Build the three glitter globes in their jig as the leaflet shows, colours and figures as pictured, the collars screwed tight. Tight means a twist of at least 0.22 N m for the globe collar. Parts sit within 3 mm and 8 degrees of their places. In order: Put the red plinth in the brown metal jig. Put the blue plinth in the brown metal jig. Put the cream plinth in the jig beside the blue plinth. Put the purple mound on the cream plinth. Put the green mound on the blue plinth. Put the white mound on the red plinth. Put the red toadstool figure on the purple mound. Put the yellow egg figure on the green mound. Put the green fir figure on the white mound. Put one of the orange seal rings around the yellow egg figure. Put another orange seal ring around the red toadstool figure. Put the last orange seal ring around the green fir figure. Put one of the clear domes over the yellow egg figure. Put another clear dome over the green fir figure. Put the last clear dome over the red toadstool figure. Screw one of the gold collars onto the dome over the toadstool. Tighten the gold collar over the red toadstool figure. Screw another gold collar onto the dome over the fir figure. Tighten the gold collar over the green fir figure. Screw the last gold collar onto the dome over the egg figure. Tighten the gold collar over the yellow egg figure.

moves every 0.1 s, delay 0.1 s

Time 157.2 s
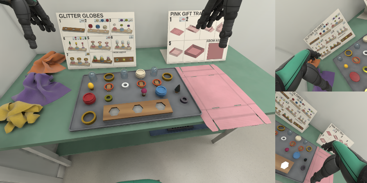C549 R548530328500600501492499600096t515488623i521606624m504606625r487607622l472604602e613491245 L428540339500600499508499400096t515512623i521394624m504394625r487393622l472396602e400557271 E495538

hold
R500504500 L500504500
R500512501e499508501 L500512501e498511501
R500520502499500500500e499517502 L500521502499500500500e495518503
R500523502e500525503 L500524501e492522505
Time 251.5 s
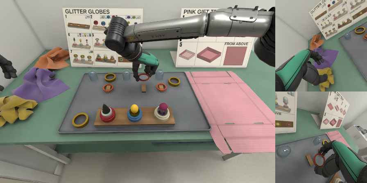C548 R506578340499600501581500558042t515517624i524574626m507575625r490541557l478541551e562514291 L400560312500600499518499402040t515481624i524426625m506426626r490459565l479461559e372540215 E500535

R486487439499475500500
R486493439499478500500
R487499445499482500500
R490507460498488500500
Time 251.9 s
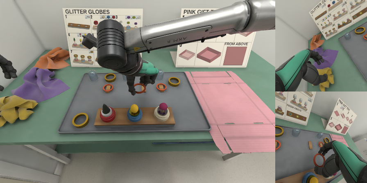C548 R501572317499600501558500581042t515517624i524574626m507575625r490542556l478542551e569508288 L400560312500600499518500402040t515481624i524426625m506426626r490459565l479461559e372540215 E500535

R494512476
R497511489
hold
hold
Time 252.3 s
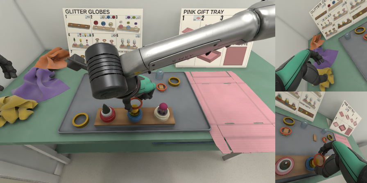C548 R498576305499600499549501587042t515517624i524574626m507575625r490542556l478542551e568509289 L400560312500600499518500402040t515481624i524426625m506426626r490459565l479461559e372540215 E500535

hold
R501504499504499506500
R503509497507499512500
R504515496508500514500
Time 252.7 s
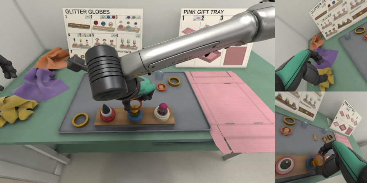C548 R498577305496600501549501587042t515517624i524574626m507575625r490542556l478542551e569509289 L400560312500600500518500402040t515481624i524426625m506426626r490459565l479461559e372540215 E500535

R503518497506501512500
R501518498504500507500e505506500
R500514499e500503501 Le500500499
R499507499
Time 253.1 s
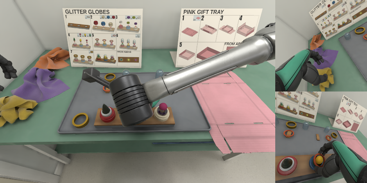C548 R498584305481598510549501587042t515517624i524574626m507575625r490542556l478542551e575513288 L400560313500600499518499402040t515481624i524426625m506426626r490459565l479461559e372541215 E500535

hold
hold
hold
hold
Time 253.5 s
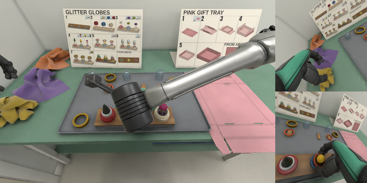C548 R498586305480598510549501587042t515517624i524574626m507575625r490542556l478542551e575514289 L400560313500600499518500402040t515481624i524426625m506426626r490459565l479461559e372541215 E500535

R499500500500500499500
R499501501
R499501501500500499500
R499501500500500498500
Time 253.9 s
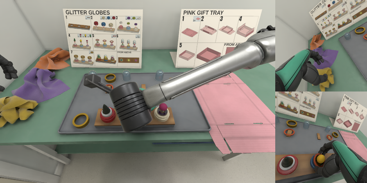C548 R498586305481598510549501587042t515517624i524574626m507575625r490542556l478542551e574514289 L400560313500600499518500402040t515481624i524426625m506426626r490459565l479461559e372541215 E500535

R499501500498500496500
R499502501496500493500
R499503501495500492500
R499503501496500492500
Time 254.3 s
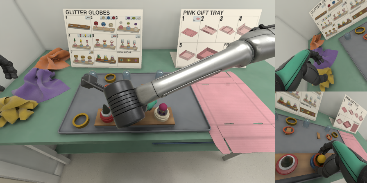C548 R498587305488599506549500587042t515517624i524574626m507575625r490542556l478542551e571514290 L400560313500600499518500402040t515481624i524426625m506426626r490459565l479461559e372541215 E500535

R499503500497500494500
R499502499498500495500
hold
R500501499499500499500
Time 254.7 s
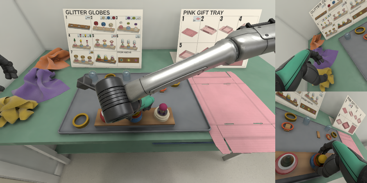C548 R497588305496600503549500587042t515517624i524574626m507575625r490542556l478542551e567514291 L400560313500600499518500402040t515481624i524426625m506426626r490459565l479461559e372541215 E500535

hold
hold
hold
Rt501508499i500496499m499496500r500501500
Rt500503500i500499500m500499500
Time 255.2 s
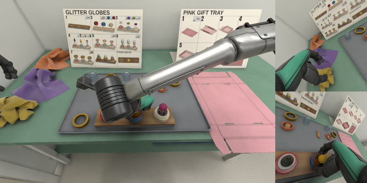C548 R497588305496600502549500587042t515517624i524574626m507575625r490542556l478542551e567514291 L400560313500600499518500402040t515481624i524426625m506426626r490459565l479461559e372541215 E500535

Rt500499500i500501500m500501500r500499500
Rt500498500r500499500
Rt500498500i500502500m500502500
R500500500t500498500i500502500m500502500
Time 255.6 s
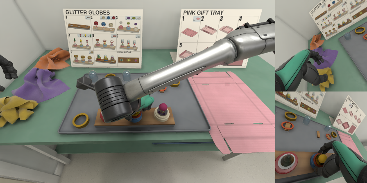C548 R497588305496600502549500587046t515515624i524576626m506577625r490542556l478542551e567514291 L400560313500600499518500402040t515481624i524426625m506426626r490459565l479461559e372541215 E500535

Rt500495500i500507500m500506500r500500501l500499501
Rt500491500i499511500m500510500r500498503l500499503
Rr500499506l500499503
Ri500505500r500499504l501499506
Rr500500503l500500504
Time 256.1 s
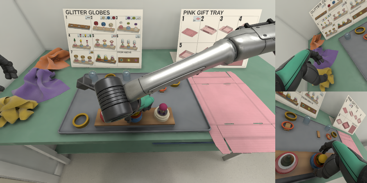C548 R497588305496600502549500587063t515508625i523586626m506586625r490540559l478541553e567514291 L400560313500600499518500402040t515481624i524426625m506426626r490459565l479461559e372541215 E500535

Rr500500502l500500502
R500498500r500500502l500500502
R500489500500503500500r500500502
R501477501500507500500r500500502
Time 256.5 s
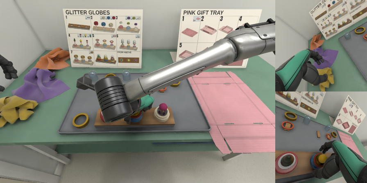C548 R497588305496600502549500587067t515506624i524588626m506587625r490540563l478540557e567514291 L400560313500600499518500402040t515481624i524426625m506426626r490459565l479461559e372541215 E500535

R506466507500517499500r500500502e497479494 Le500501500
R512463516499527499500l501500501e493465488
R523474531499536499500r500500501l501499501e493471489
R533490544499540499500e494481492
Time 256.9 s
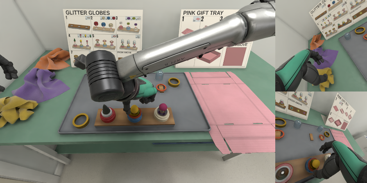C548 R500577308497600502567500575067t515506624i524588626m506587625r490540565l478540559e565506288 L400560313500600500518500402040t515481624i524426625m506426626r490459565l479461559e372541215 E500535

R539506551499542499500e495499500
R539513552500543499500
R538520550499542499500
R537522549499540500500
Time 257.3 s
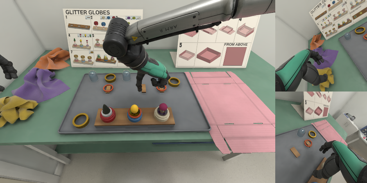C548 R514576327499600501597501525067t515506624i524588626m506587625r491540566l479539559e563504287 L400560313500600499518500402040t515481624i524426625m506426626r490459565l479461559e372541215 E500535

R533526544500531500500
R528529536501522499500
R517528522501512499500
R507524509501505500500
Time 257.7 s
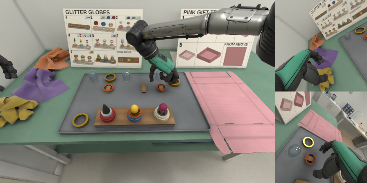C548 R527586345499600500598501480067t515506624i524588626m506587625r491540566l479539559e559516292 L400560312500600500518500402040t515481624i524426625m506426626r490459565l479461559e372541215 E500535

R501514502
hold
hold
hold
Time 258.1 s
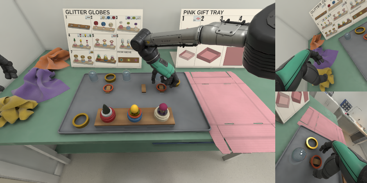C548 R529593347499600501597501475067t515506624i524588626m506587625r491540566l479539559e558521293 L400560313500600500518500402040t515481624i524426625m506426626r490459565l479461559e372541215 E500535

R499506500
R498512499
R498514499
R499511500
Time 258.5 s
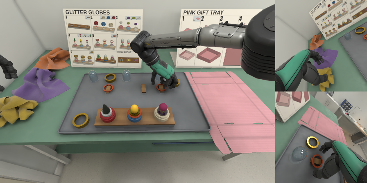C548 R529595347500600501597501475067t515506624i524588626m506587625r491540566l479539559e557522293 L400560313500600499518500402040t515481624i524426625m506426626r490459565l479461559e372541215 E500535

R500506500
hold
hold
R500500500
hold
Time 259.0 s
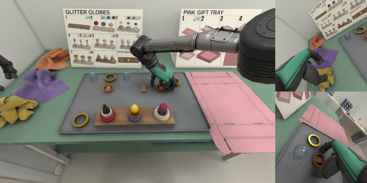C548 R529598347500600501597501475067t515506624i524588626m506587625r491540566l479539559e557524294 L400560313500600499518500402040t515481624i524426625m506426626r490459565l479461559e372541215 E500535

Rt500505500i500496500m500494500
Rt500511500i500490500m500489500
Rt500512500i500489500m500488500
Rt500510500i500490500m500495500
Rt500503500m500495500
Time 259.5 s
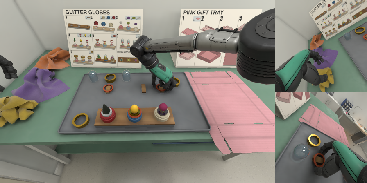C548 R529598347500600501597501475046t515516625i524578626m506577626r491540566l479539559e557524294 L400560313500600499518500402040t515481624i524426625m506426626r490459565l479461559e372541215 E500535

Rt500499500i500499500m500498500
Rt501504499i499498499m500496499r500500499l500500499
Rt501510498i499497499m500495498r500500497l500500497
R500495500t501511498i499496499
R500487500t500512498i500494499m500493498r500500497l501500497
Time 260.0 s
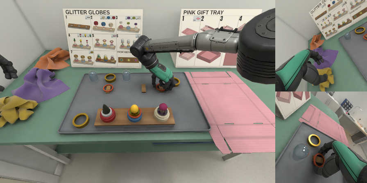C548 R529598347500600501597501475043t515517624i523575625m506575625r491540565l479539558e557524294 L400560313500600499518500402040t515481624i524426625m506426626r490459565l479461559e372541215 E500535

R500477500t500511499i500493499m500493499r500500497l501501498
R500470499l501501498
R500470500r499500497l500500498
R500475500
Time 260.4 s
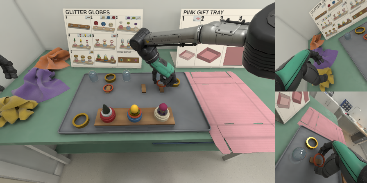C548 R529590347499600501597501475042t515517624i524574625m506574625r491540561l479540555e558520293 L400560313500600499518500402040t515481624i524426625m506426626r490459565l479461559e372541215 E500535

R500484500t500512498i499495499r500501497l500500498
hold
hold
Rr499501499l500501499
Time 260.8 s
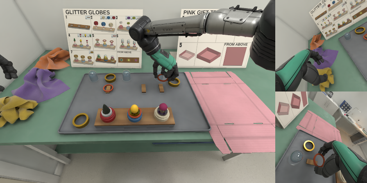C548 R529583347499600501597501476042t515517624i524574625m506574625r491540558l479540553e558516292 L400560313500600499518500402040t515481624i524426625m506426626r490459565l479461559e372541215 E500535

hold
R500499498
R499496490500496500500r500501499l500501499
R497492478499489500500
R496488465499477500500
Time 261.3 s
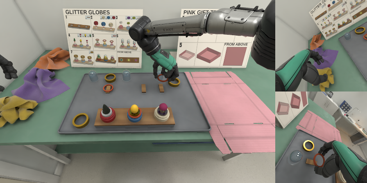C548 R528583346500600501597501477042t515517624i524574625m506574625r490541557l478541552e560515292 L400560312500600499518499402040t515481624i524426625m506426626r490459565l479461559e372541215 E500535

R494485455499466500500
R493482448498458500500
R492482444498456500500
R492486444498459499500
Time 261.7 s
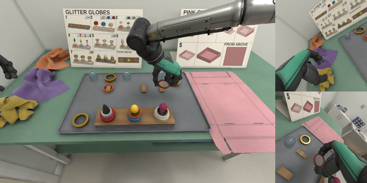C548 R526577329500600500598500520042t515517624i524574625m506574625r490542556l478542551e572505286 L400560313500600499518499402040t515481624i524426625m506426626r490459565l479461559e372541215 E500535

R492492448498466499500
R494501461498478499500
R496508475498489500500
R498508489
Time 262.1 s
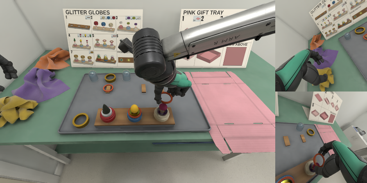C548 R523574309501600499578499563042t515517624i524574625m506574625r490542556l478542551e582499280 L400560313500600500518500402040t515481624i524426625m506426626r490459565l479461559e372541215 E500535

R499504497
hold
hold
hold
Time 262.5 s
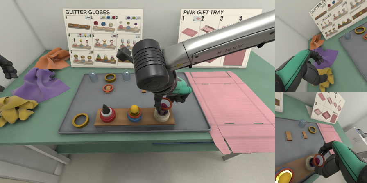C548 R523576306501600498576500565042t515517624i524574625m506574625r490542556l478542551e582500281 L400560313500600499518500402040t515481624i524426625m506426626r490459565l479461559e372541215 E500535

R501505498505500504500
R502511496509500508500
R502516496509500509500
R502518497507500507500
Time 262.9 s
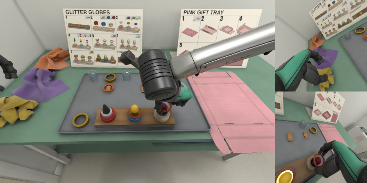C548 R523579305494600506576501565042t515517624i524574625m506574625r490542556l478542551e584501280 L400560313500600499518500402040t515481624i524426625m506426626r490459565l479461559e372541215 E500535

R501517498
R500514499
R499508500
R500503500
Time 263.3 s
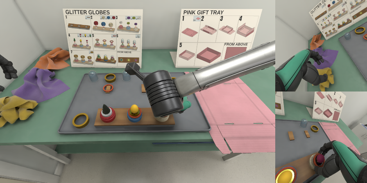C548 R523585305490599510576501565042t515517624i524574625m506574625r490542556l478542551e585504281 L400560313500600499518500402040t515481624i524426625m506426626r490459565l479461559e372541215 E500535

hold
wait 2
R499500501501500500500
R498500503
hold
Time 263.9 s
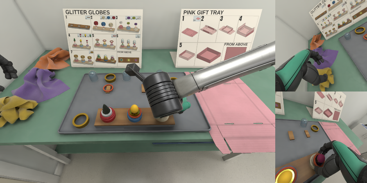C548 R523586305490599511576501565042t515517624i524574625m506574625r490542556l478542551e585504281 L400560313500600499518500402040t515481624i524426625m506426626r490459565l479461559e372541215 E500535

R499500501499500499500
R499501501497500497500
R499502501494500495500e489496503
R499503501493500494500
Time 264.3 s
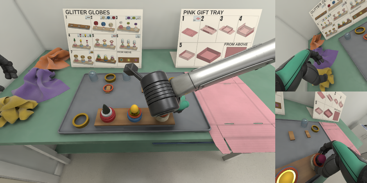C548 R522586306492599509576500565042t515517624i524574625m506574625r490542556l478542551e584505282 L400560313500600499518500402040t515481624i524426625m506426626r490459565l479461559e372541215 E500535

R499503500493500494500
R500503500494500495500
R500502501496500496500
hold
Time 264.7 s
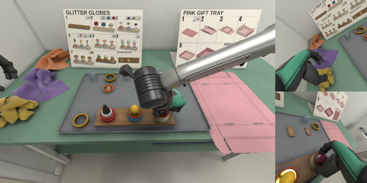C548 R522588306500600500576500565042t515517624i524574625m506574625r490542556l478542551e579504284 L400560313500600499518500402040t515481624i524426625m506426626r490459565l479461559e372541215 E500535

hold
R500501499
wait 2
Rt500506499i500498500m500497499 Lt500505500i500494500m500494500
Rt500499500i500499500m500499500 Lt500511500i500489500m500489500
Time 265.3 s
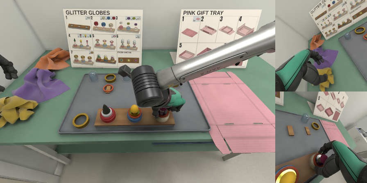C548 R522588306502600498576500565042t515517624i524574625m506574625r490542556l478542551e578504284 L400560313500600499518500402040t515481624i524426625m506426626r490459565l479461559e372541215 E500535

Ri500501500m500501500 Lt500512500i500487500m500488500
Rt500499500i500502500m500502500
Rt500498500i500503500m500503500 Li500496500
Rt500497500i500503500m500503500
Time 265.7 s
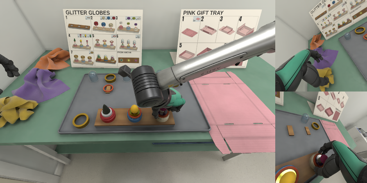C548 R522588306502600498576500565045t515515624i524575625m506576626r490542556l478542551e578504284 L400560313500600499518500402063t515492624i524414625m506414626r490459565l479461559e372541215 E500535

Rt500492500i500508500m500508500r500499504l501498502
Rt500495500l501497503
Ri500506500r500497504l500498505
Rr500499505
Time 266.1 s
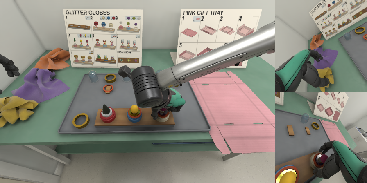C548 R522588306502600498576500565059t514509624i524583625m506584626r490541560l479539553e578505284 L400560313500600499518500402066t515493624i524413625m506413626r490459565l479461559e372541215 E500535

Rl500500502
Rr500501503l501500502
R501494500500499500500r500500502 L505502502500501500500
R503483501500496500500r500500502l500500502 L513505507500502500500
